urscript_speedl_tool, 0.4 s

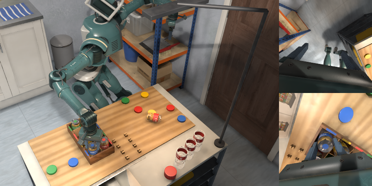R -202 1198 911, 1 100 0, -98 1 17, 50. L 264 1039 1811, 0 100 0, -19 0 -98, 110. Base. Camera 1292, 2 67 75, 100 -4 0

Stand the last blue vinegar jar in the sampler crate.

speedl(in_tool([0.000, -0.001, 0.000, 0.00, 0.00, 0.00]), a=5) # right
rq_move(109) # right
speedl(in_tool([0.000, 0.000, 0.000, 0.00, 0.00, 0.00]), a=5) # left
rq_move(0) # left
set_base([0.000, 0.000, 0.000])
